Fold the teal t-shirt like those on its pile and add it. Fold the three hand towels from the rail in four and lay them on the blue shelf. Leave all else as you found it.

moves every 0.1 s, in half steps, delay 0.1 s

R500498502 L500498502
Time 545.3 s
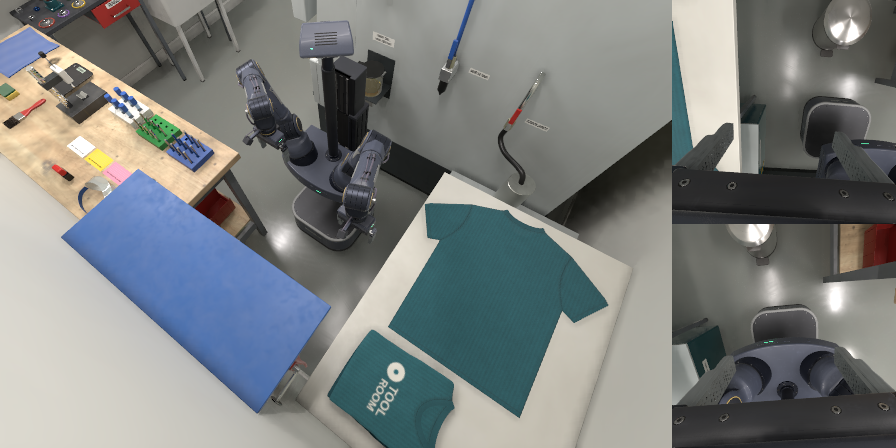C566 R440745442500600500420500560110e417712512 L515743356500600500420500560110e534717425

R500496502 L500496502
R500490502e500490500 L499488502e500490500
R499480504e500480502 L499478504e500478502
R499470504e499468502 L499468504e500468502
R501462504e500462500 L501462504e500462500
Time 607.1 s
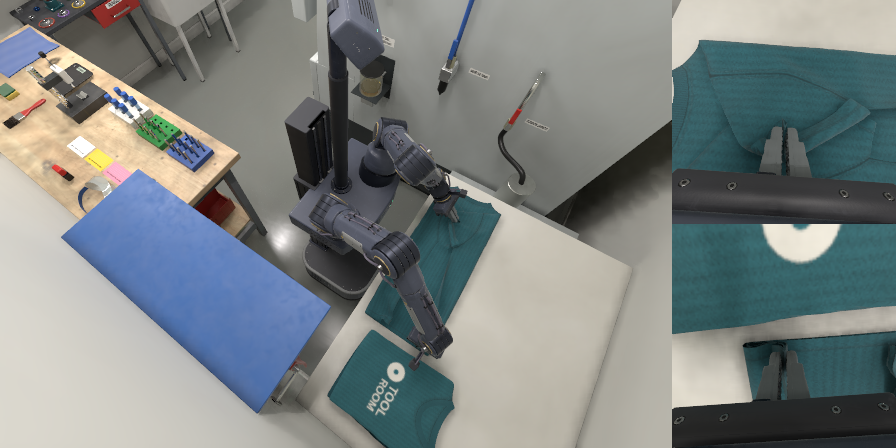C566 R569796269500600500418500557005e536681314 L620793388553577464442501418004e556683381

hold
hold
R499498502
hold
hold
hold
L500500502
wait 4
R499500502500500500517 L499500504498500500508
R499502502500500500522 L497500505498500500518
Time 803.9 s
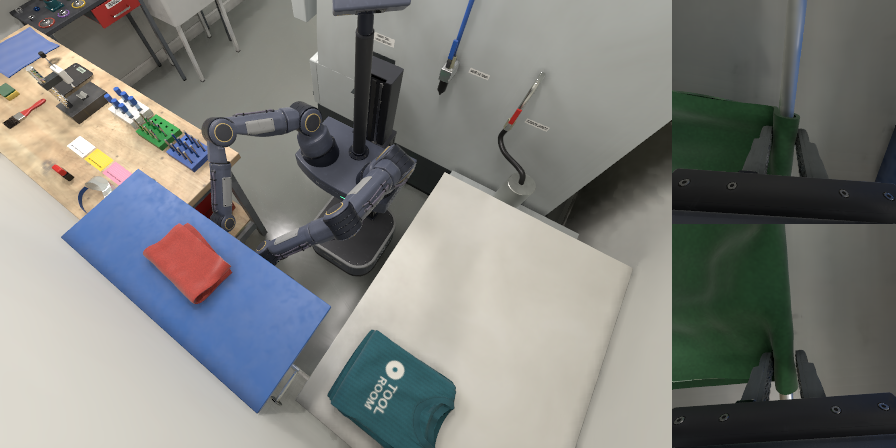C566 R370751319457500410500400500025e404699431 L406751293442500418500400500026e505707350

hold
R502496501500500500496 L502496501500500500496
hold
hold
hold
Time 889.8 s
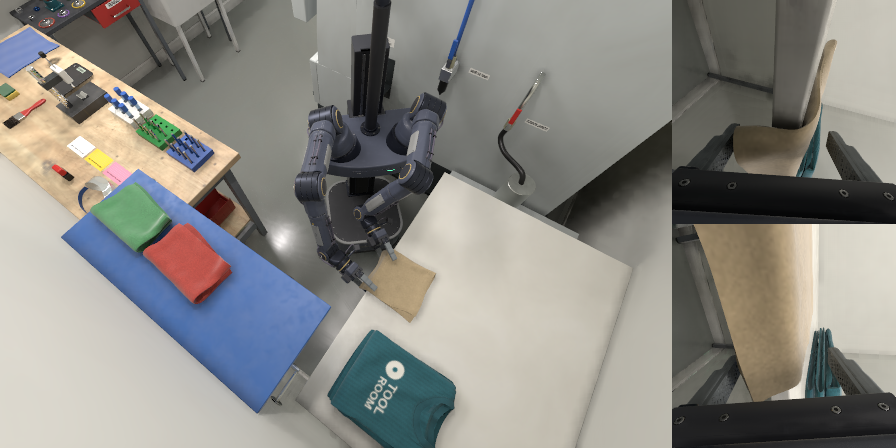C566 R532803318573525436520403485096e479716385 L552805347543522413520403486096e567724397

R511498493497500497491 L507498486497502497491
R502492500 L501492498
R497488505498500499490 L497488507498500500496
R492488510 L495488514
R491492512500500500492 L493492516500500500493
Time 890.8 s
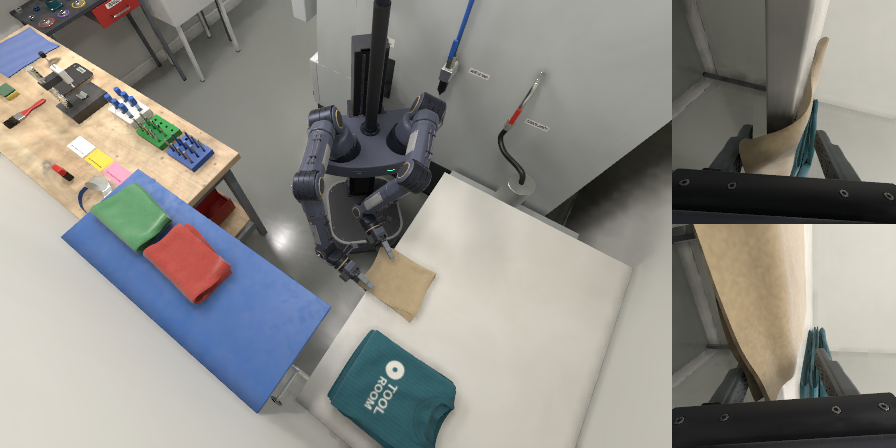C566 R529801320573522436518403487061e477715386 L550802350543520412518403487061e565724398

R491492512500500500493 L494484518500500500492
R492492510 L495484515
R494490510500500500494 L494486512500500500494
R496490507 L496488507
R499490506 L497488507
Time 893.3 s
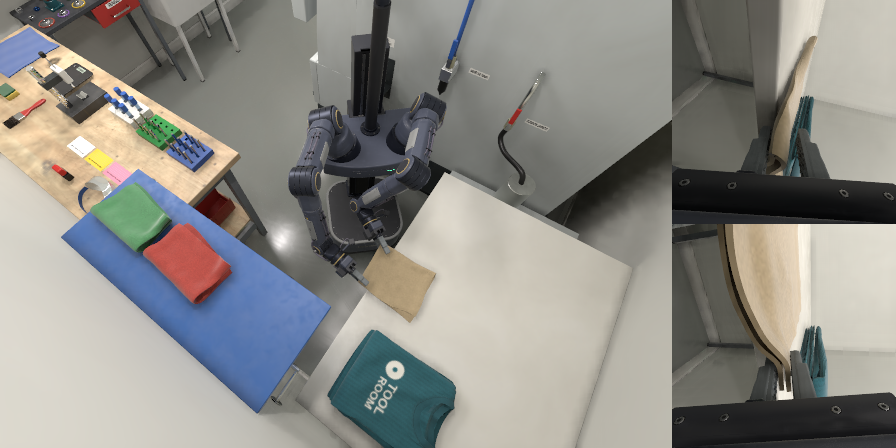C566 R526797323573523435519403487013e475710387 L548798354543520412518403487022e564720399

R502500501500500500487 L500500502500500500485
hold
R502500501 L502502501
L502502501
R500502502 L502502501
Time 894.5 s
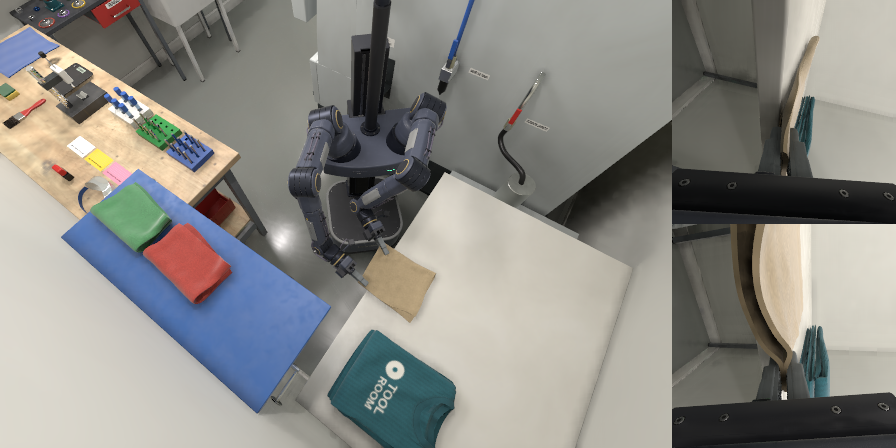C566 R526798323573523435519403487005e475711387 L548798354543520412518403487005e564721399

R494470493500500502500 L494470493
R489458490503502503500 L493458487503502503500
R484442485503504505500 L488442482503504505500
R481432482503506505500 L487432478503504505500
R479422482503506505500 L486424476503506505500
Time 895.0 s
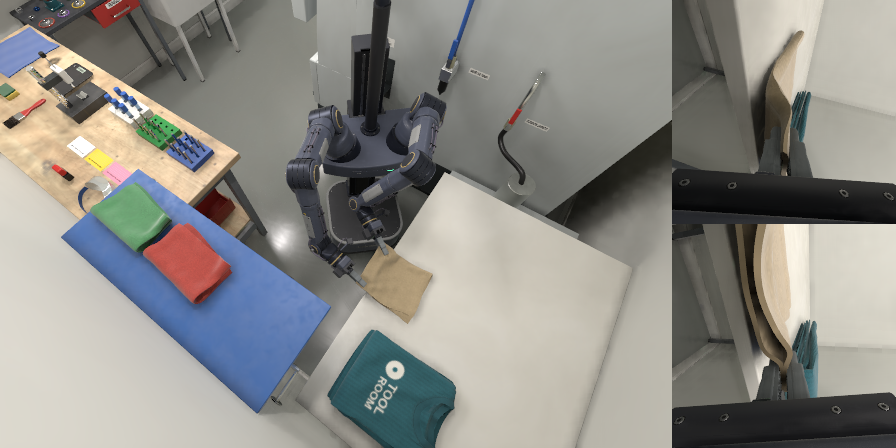C566 R523788320571526434521403485005e474703389 L545788350541523412521403485005e566713399

R477416483506508507500 L486418476504508507500
R476412485506510507500 L486412476506510507500
R478412487506512507500 L489412478506512507500
R477410491506512507500 L491410479506514507500
R480410494506514507500 L492410481506514507500
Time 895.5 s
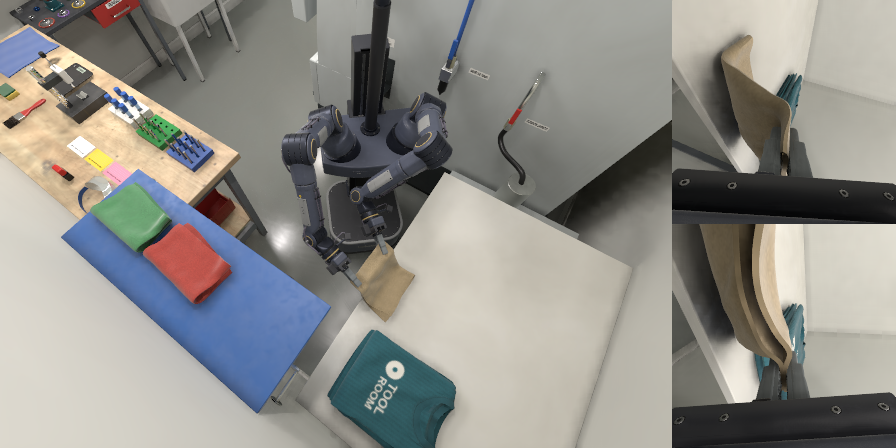C566 R517767315564532430524405478005e474685399 L542767344532529410524405479005e575695403

R484412500505514505500 L495412487505514505500
R484410502505516505500 L497410488506516507500
R484410510506516507500 L499412494506516507500
R484410518506518507500 L498410499506518507500
R476412528507522504500 L493412506507522504500
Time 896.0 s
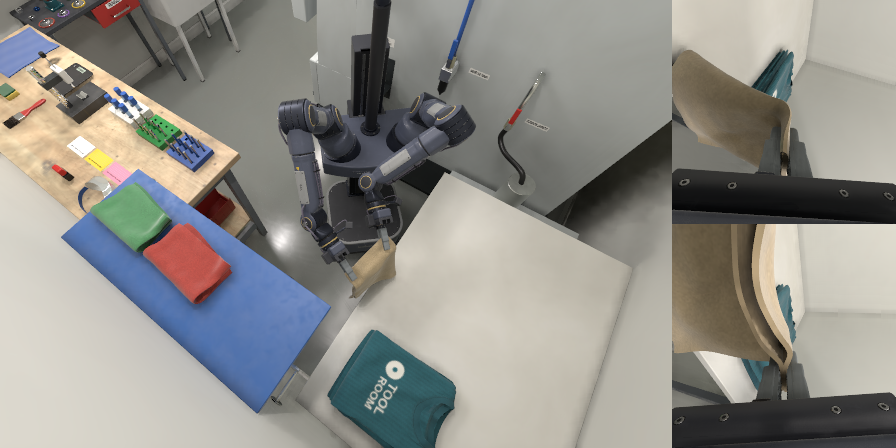C566 R512745316552539424526408471005e474668414 L540745340518534408526408471005e588679412

R465410537507526504500 L486408511507526504500e560450548
R458408547508528506500 L477408518507530504500
R453410552508530506500 L474410519508532506500
R460428548507528503500 L475428516507528504500
R468442540506524501500e458492565 L478440513505522503500
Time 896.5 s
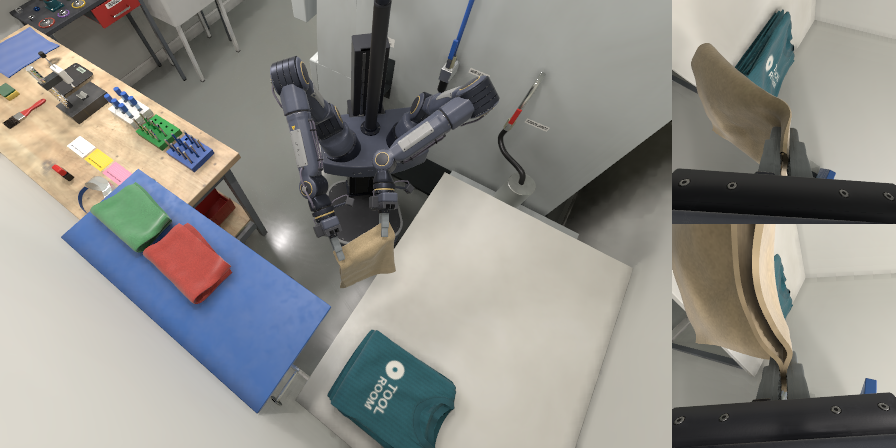C566 R502722326531545416521411460005e469654437 L535722343494540409521411459005e602666425

R473450535504520501500e453500554 L480448513504520501500
R468444540505522503500 L480444513504522501500
R467430551505526503500 L477430516507526503500
R471424554507528503500 L479424517505528503500
R476424549504526501500 L483422514504528501500
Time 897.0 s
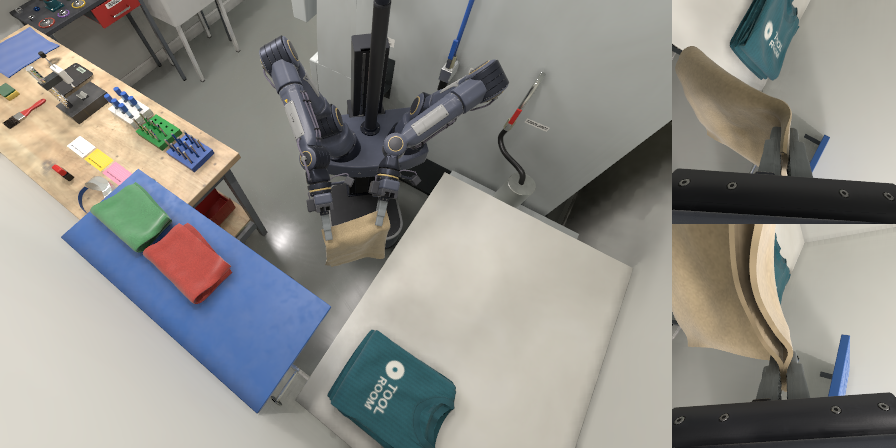C566 R493706337512549414513413452005e461652455 L529707346475544414514413452005e608661435

R488432536504522499500 L492432510502524500500
R500436527502520500500 L503436505502520500500
R514440524500518500500 L515440505500518500500
R526440525498516500500 L528442506498516500500
R539442528496514499500 L541442509496514499500
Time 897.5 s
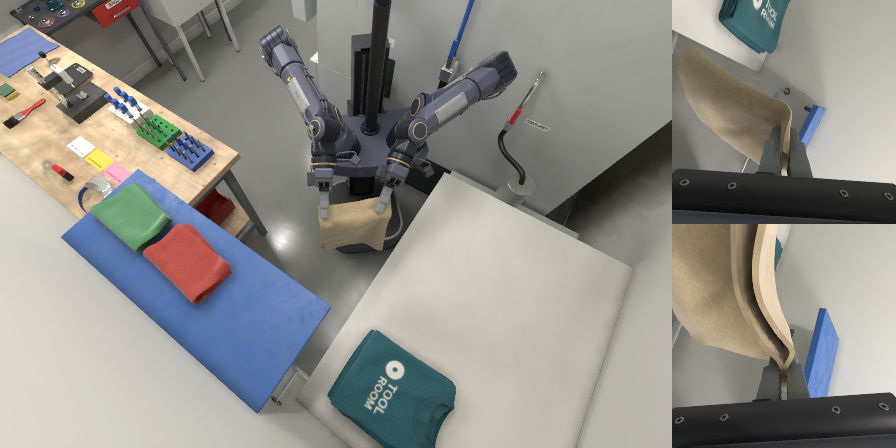C566 R492690345496551414504414449005e461651465 L530690348459545420505414449005e615659441

R550444529494514499500 L550444513494514499500
R560446529494514499500 L560448513494514499500
R572450528492512500500 L571450514492512500500
R583452528490510500500 L581452514492512500500
R589454529490510500500 L588454516489510498500
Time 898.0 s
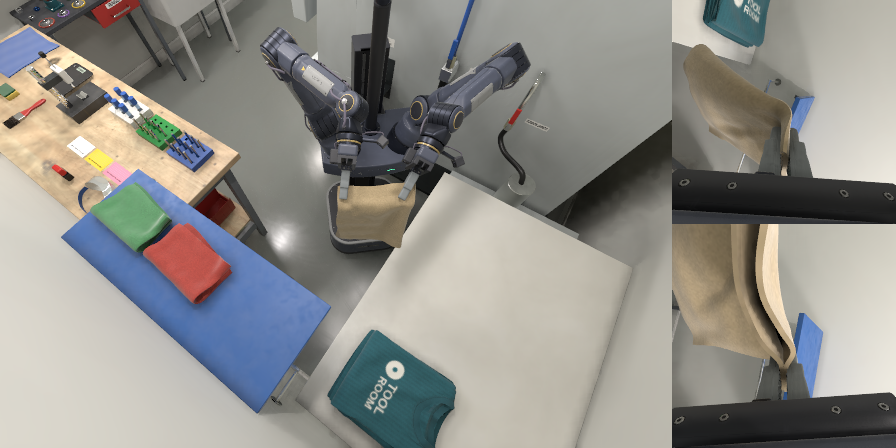C566 R507676352487546412499411454005e462651462 L545676351450540423499411454005e627660450

R591460528490510500500 L590462516489508498500
R592464524488508501500 L590466516487508499500
R589468520488506501500 L589470512488506501500
R584474517490504500500 L585474511490504500500
R575478513490502500500 L576478511490502500500
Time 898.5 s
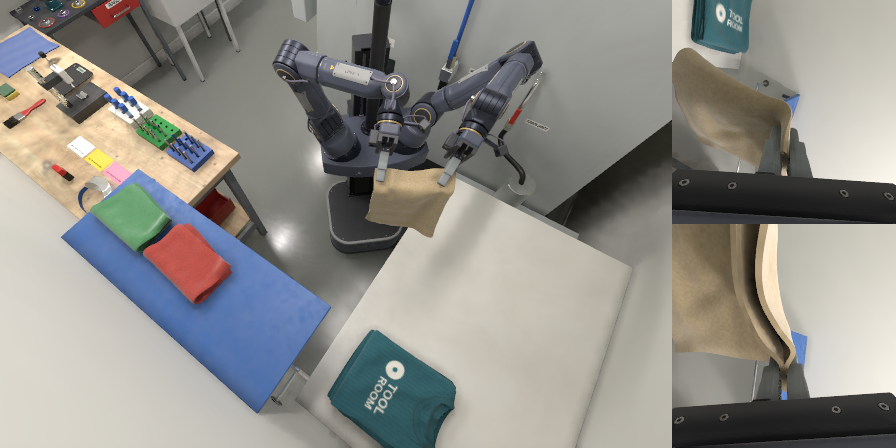C566 R531667358480538410496408462005e471650448 L568667354445533423497407463005e642666461

R562484510490500500500 L561484508492502500500
R547488508492500500500 L546488506494502499500
R530492505 L530492503
R515494503496500501500 L515496505496500501500
L505498503
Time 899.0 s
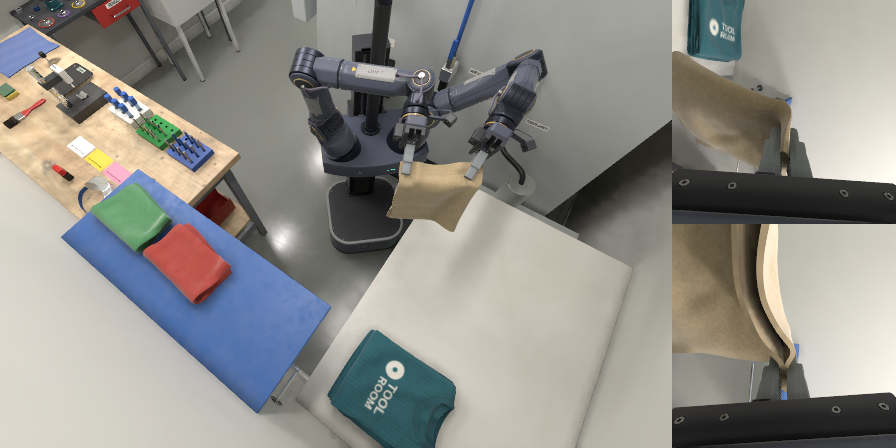C566 R544664359479533408496406467005e482651440 L581664355444529422497406467005e652675463

L499498502
hold
hold
hold
L497498503
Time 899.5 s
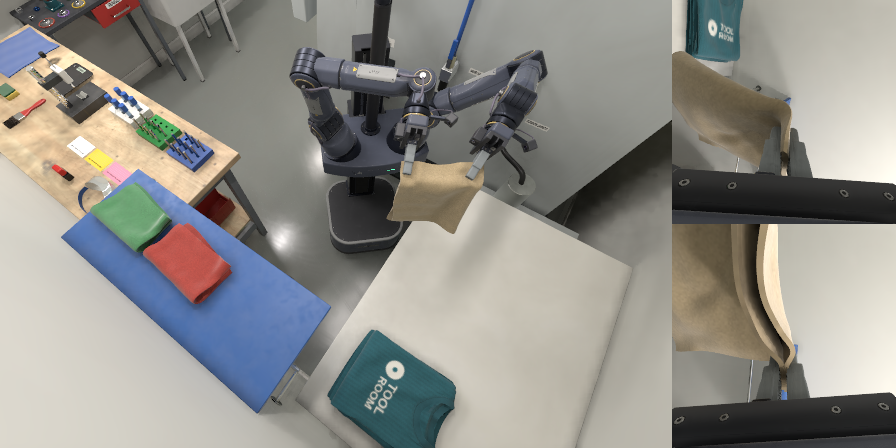C566 R545664359479532408497405468005e483651440 L582664355444528422497405468005e652676464

R495498503 L493498504
hold
R495498503
hold
hold
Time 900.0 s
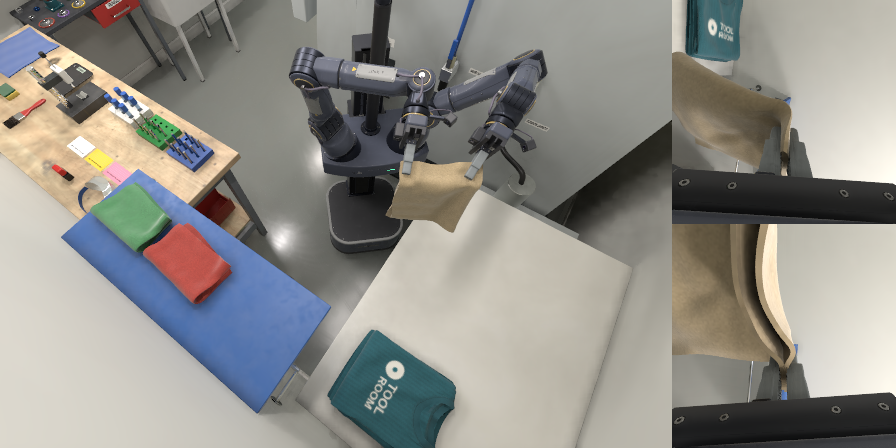C566 R544664359479532408497405468005e483651440 L581664356444528422497405468005e652676464

hold
hold
hold
hold
hold
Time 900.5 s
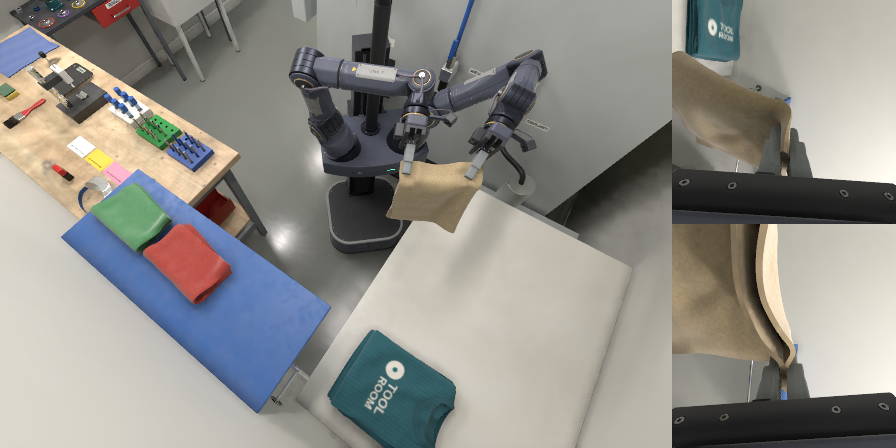C566 R544664359479532408497405468005e482651440 L581664356444528422497405468005e652676464

hold
B504498493
B513494481
B523489465
L492500494500500498500 B532485451
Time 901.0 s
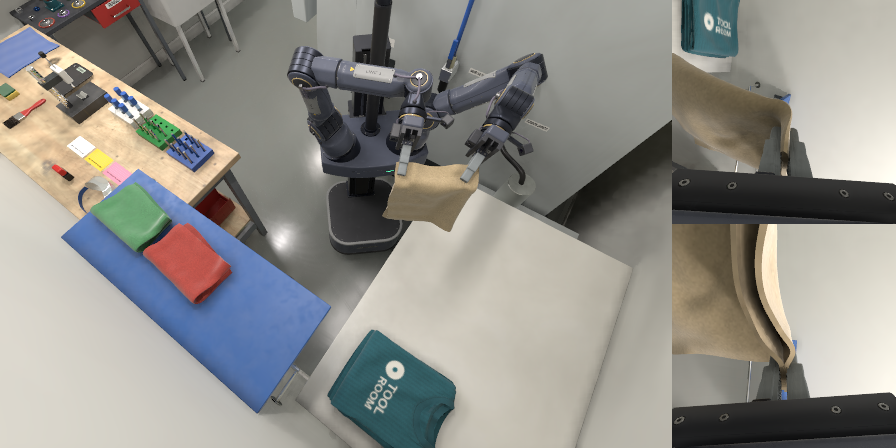C566 R539663357476532408496405468005e481651439 L576664352441528424496405468005e651676459

B539481438
B544478431
B547476426
B548476425
B547476426
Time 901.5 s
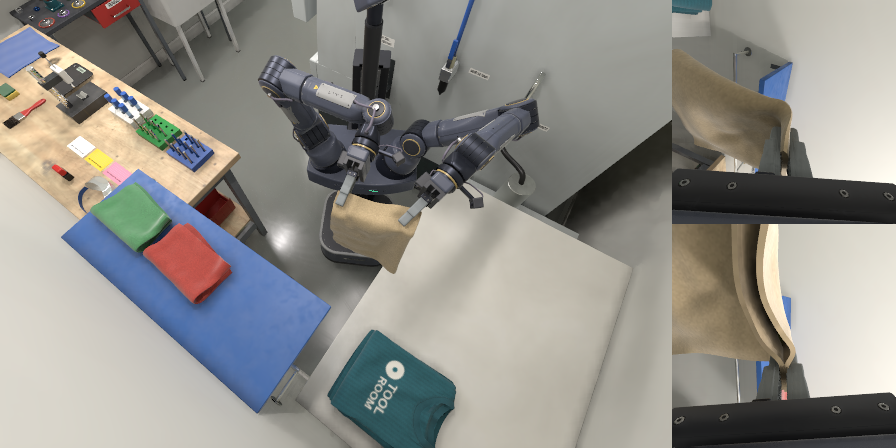C566 R498664337456532416489405470005e462651432 L533664324426528440488405470005e632675414

B544478430
B537481441
B529486454
B521490467
B511495482
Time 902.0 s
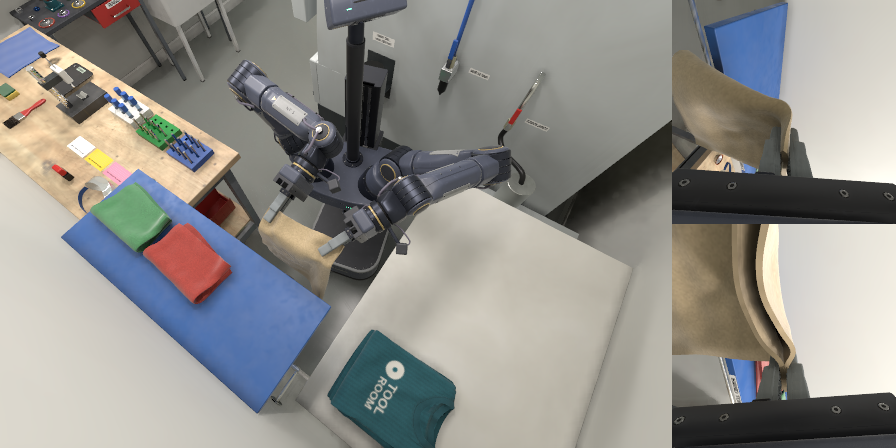C566 R459664330439532427483405473005e443651430 L490664309414528457482405473005e605675375

hold
hold
hold
hold
hold
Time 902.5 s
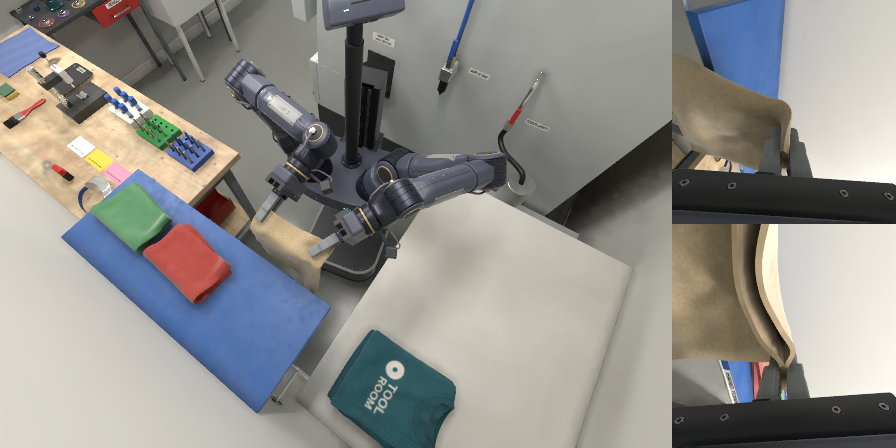C566 R456664330438532429482405473005e440651430 L486664309414528458482405474005e600675369

hold
hold
hold
hold
hold
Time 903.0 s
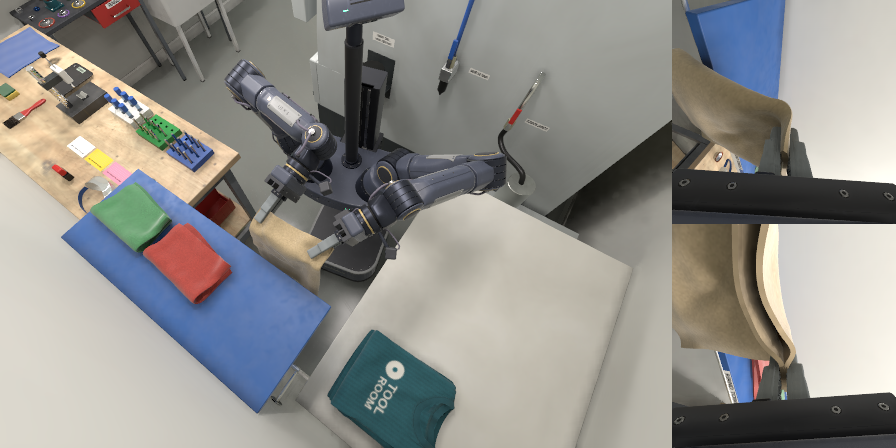C566 R456664329438532429482405473005e440651430 L486664308414528458482405474005e600675369

hold
hold
hold
hold
R499498496 L499498496
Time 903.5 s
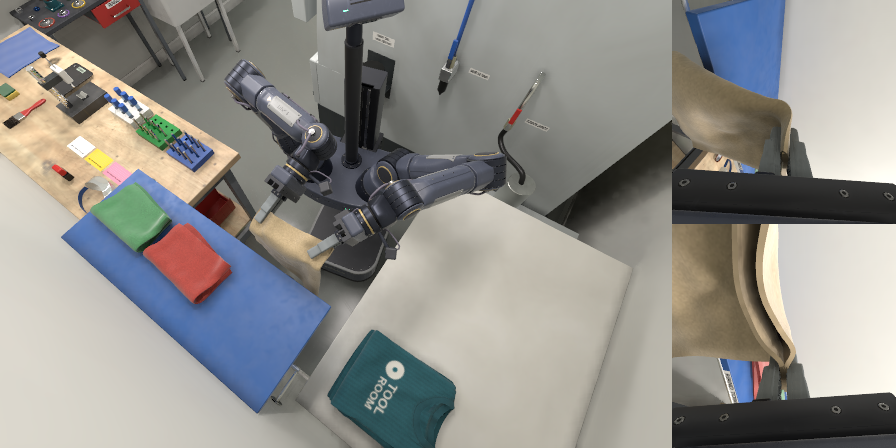C566 R456664329438532429482405473005e440651430 L486664308414528458482405474005e600675369

R499498488498502499500 L499498488
R498500476496502501500 L498500474498502500500
R497500468 L496502466496502501500
R491500463496502501500 L491500461494502501500
R485500460494502501500 L485500460
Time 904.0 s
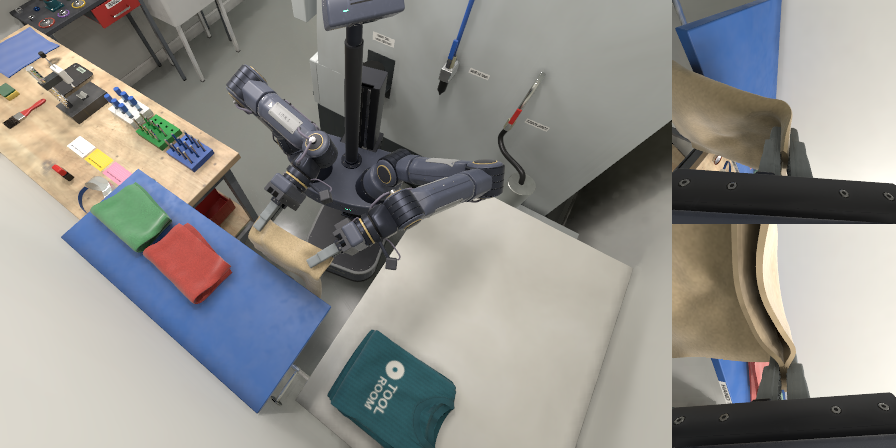C566 R455664323437531429482405475005e442652426 L486664302413527459482405475005e599678365

R479500462493500504500 L477500462495500503500
R475500463493500504500 L473500463493500504500
R473500463495500503500 L473498463493500504500
R471500464495500503500 L473498463495500503500e468510470
R469500464 L471500464
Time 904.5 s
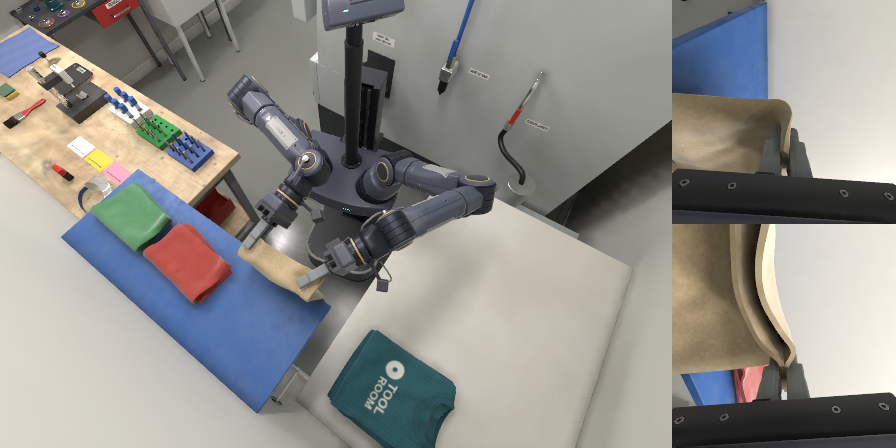C566 R450664312435526428485403479005e442654419 L480665291412523458485403479005e592682355

R469500464 L471500464
R469500464 L471500462
R471500464 L471500464
R471500464 L469500464
R471500464 L471500464
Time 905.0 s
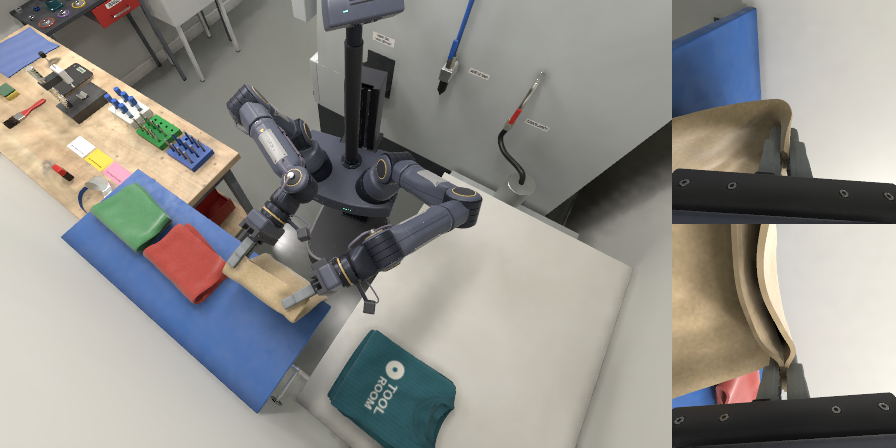C566 R442665302435525428485403480005e442657414 L473665280412522458485403480005e583685348

R469500462 L471502462
R469500462 L471502464
R471502464 L469502464
R471502466 L471502466
R471504466 L471502466
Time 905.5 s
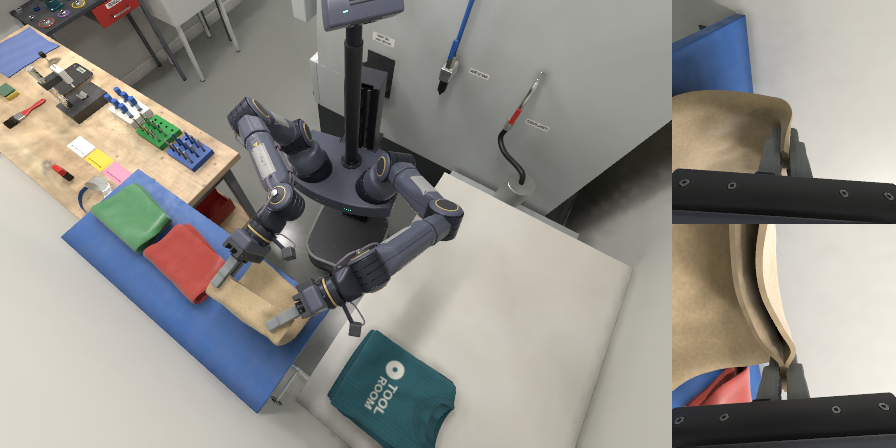C566 R435666291435525428485403480005e442661406 L465666270412522458485403480005e571689341

R471506466e494524464 L473502465
R474510467502500500500 L473510465501500498500
R474516469503500497500 L474518467503500497500
R485522481507500494500 L483524481507498494500
R495524495508500492500 L495526497508498492500
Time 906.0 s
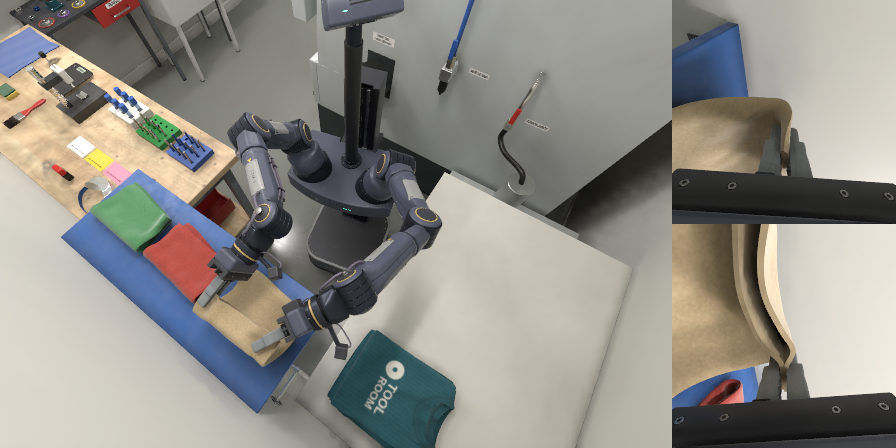C566 R428669282436527428484404478005e442666398 L458670260412524459484404478005e557692337

R504524507510500491500 L504524509510500491500
R505526511510500491500 L505526511512500491500
R505526511510500491500 L505524511512500491500
R503522512510500491500 L505520511510500491500
R503514512509500494500 L505514511507500494500
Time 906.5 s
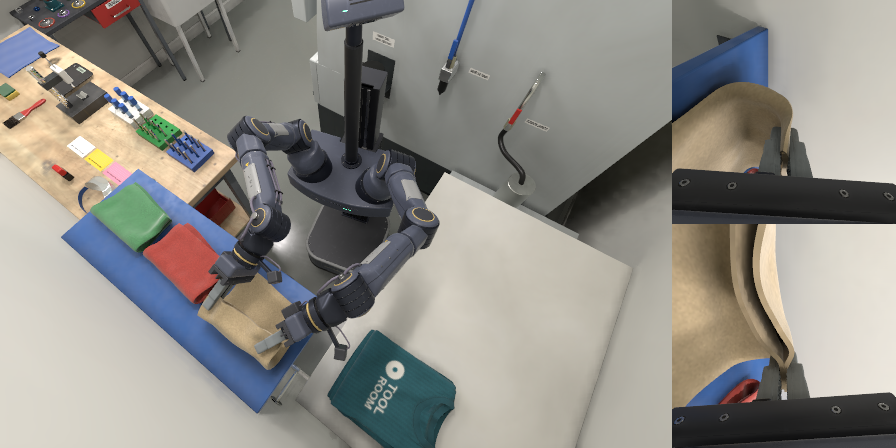C566 R429676283438538431478408469005e441668397 L459676261415535461477408468005e555692337

R502508508505500497500 L502508510505500497500
R501504506503500497500 L501504506
L501500504
hold
hold
R501500506501500498500 L501500506501500498500
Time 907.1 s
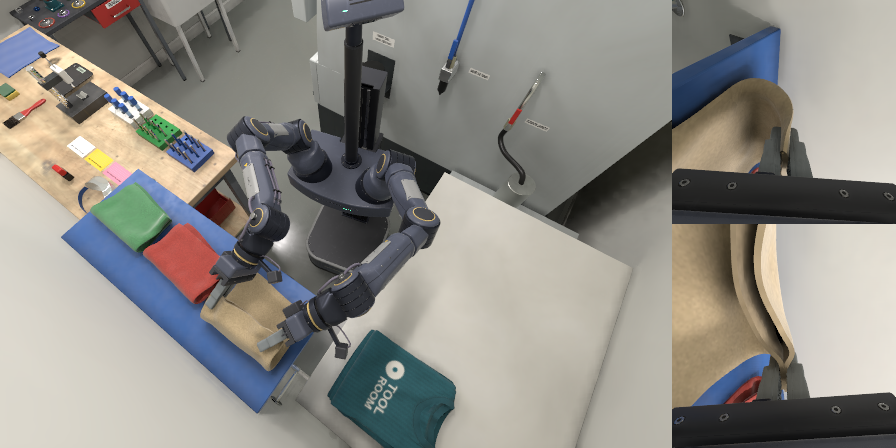C566 R429678284439542433475410465005e441668397 L460678262415537462475409465005e556692337

R504502507505500497500 L502502508505502495500
R507506511509502494500 L505506511509502494500
R509510514510502491500 L508510515510502491500
R510512518512502491500 L510512516512502491500
R511512520514502489500 L510512518514502489500
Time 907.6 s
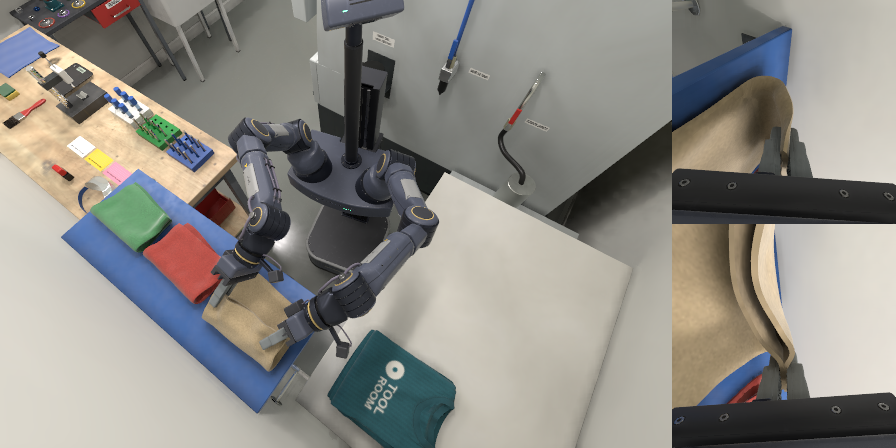C566 R431679285441549436471413460005e442668396 L461680264417543465471413461005e555691337

R513514522516502488500 L511514520516502488500
R514514524514502489500 L513514520516502488500
R516514525514502491500 L513514522514502489500
R516514525514504491500 L514514524514502489500
R518514525514504489500 L514514525514504489500
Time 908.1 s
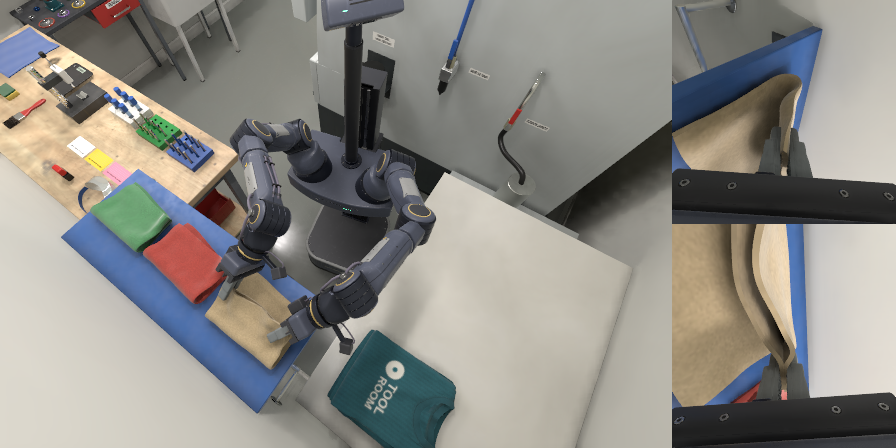C566 R434683290444562444463422450005e443669395 L464683268421555473462422451005e552689338

R519514526514504489500 L516514525514504489500
R515514527512504489500 L516514523512504491500
R514512525510502491500 L513512522510502491500
R511508520509502494500 L510508518507502494500
R508504515 L505504513505502495500
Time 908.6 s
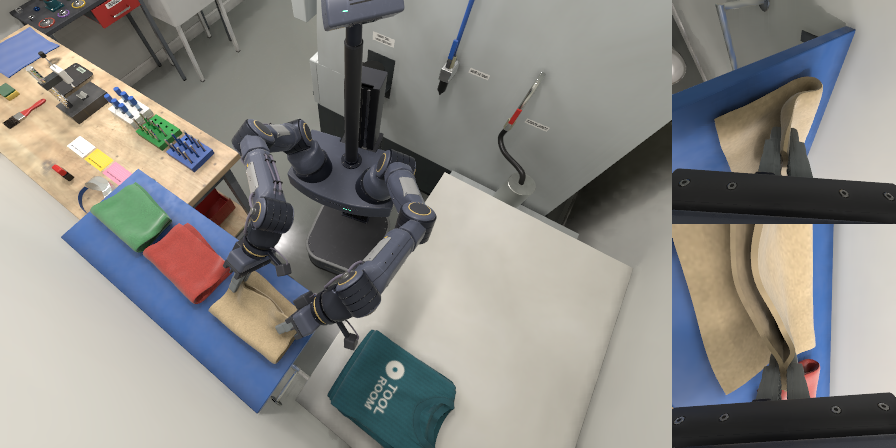C566 R438687296449571452455430444005e444669395 L468687273425564481455430444005e552688339

R504502509503502497500 L504502507
hold
hold
hold
R499496502500500500516 L499496504500500500515
R496494501498500500519 L497492503500500500519
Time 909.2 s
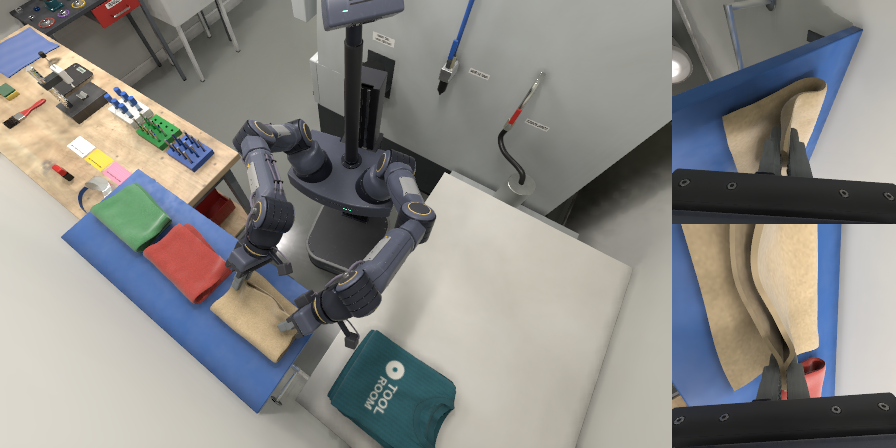C566 R439687297449573454454432443005e445669395 L468688273426565483454432443005e552688339

R496492501 L499492502
R499492504500500500521 L499494504500500500521
R504494509 L504494509
R509496514 L509494514
R513496520 L515494519
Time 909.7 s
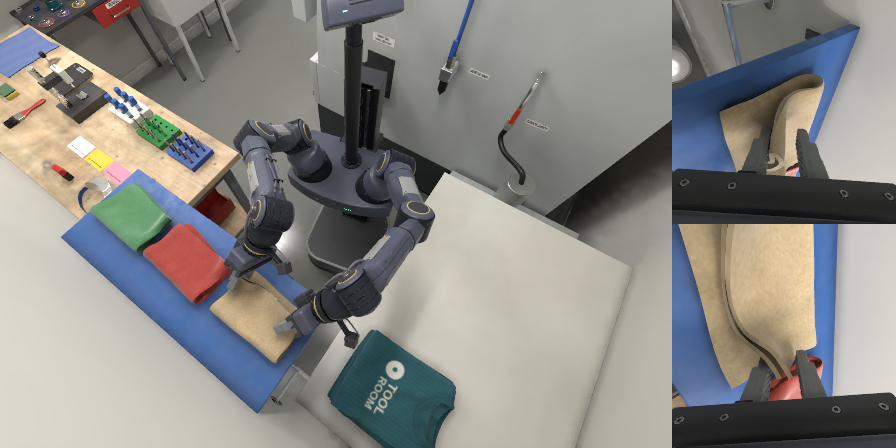C566 R439686297449573454454432443026e445669395 L468686274426565483454432443026e552687339

R516494523 L516496523
R516494525 L516494525
R518494525500500500503 L519492526500500500503
R519490528e494494512 L519490528e532488513
R521488530500500500508 L521490530500500500507
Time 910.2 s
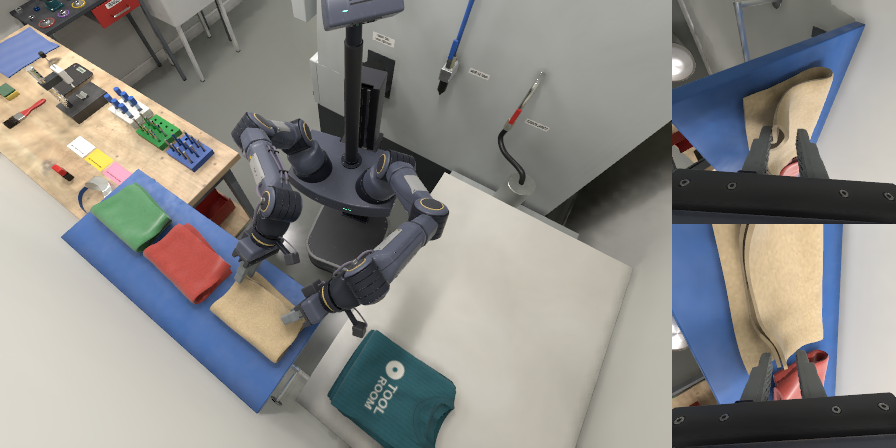C566 R444685302449573454454432443026e445666398 L473685279426565483454432443026e560686340

R519488530 L522488532
R521488530498498500508 L524486531498500500513
R522486532497498503500 L524484533497498503500
R522484532495496503506 L525482535495498505506
R524486533493496506500 L528484539491496506500
